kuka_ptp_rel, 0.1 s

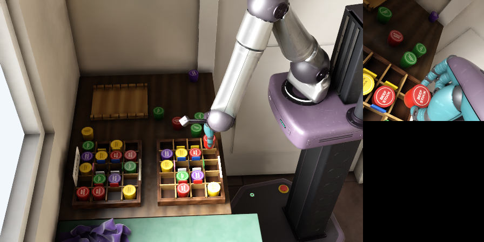R joints -19 36 2 123 137 -51 -21, 363 3 107, 1 0 -100, -19 -98 0, 22, tips 15 21 125, 14 72 126, 7 44 67, -10 41 59, -22 41 53. Torso joints 765. Base. Camera 687 1018 1287, -15 -68 -72, -98 22 0

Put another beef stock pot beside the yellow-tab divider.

PTP_REL {A1 -0.24, A2 0.54, A3 0.04, A4 -0.17, A5 -0.27, A6 0.17, A7 0.41}
GRIP(7.0)
